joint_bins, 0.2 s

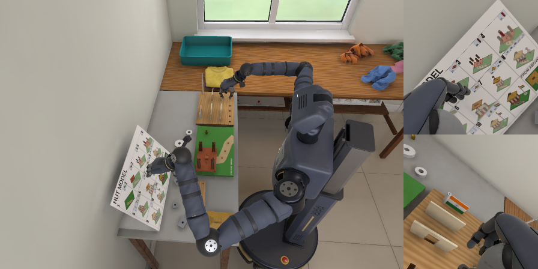R joints 75 90 -74 110 84 -55 10, 488 -430 129, 0 0 -100, 98 21 0, 15, tips 15 26 124, 15 68 126, 7 43 74, -10 40 66, -22 39 59. L joints 76 48 -48 106 59 -97 44, 574 242 243, 0 0 -100, -100 0 0, 96, tips 15 12 123, 21 -106 124, 4 -106 125, -13 -107 122, -28 -104 102. Torso joints 578. Base. Camera 201 717 1187, 24 -59 -77, -94 -33 -4

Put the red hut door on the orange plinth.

126 131 130 108 146 130 99 39 128 128 128 128 128 128 128 128 128 128 128 128 128 128 128 128 128 128 128 128 128 128 255 128 128 128 128 128 128 128 128 128 128 128 128 128 128 128 128 128 128 128
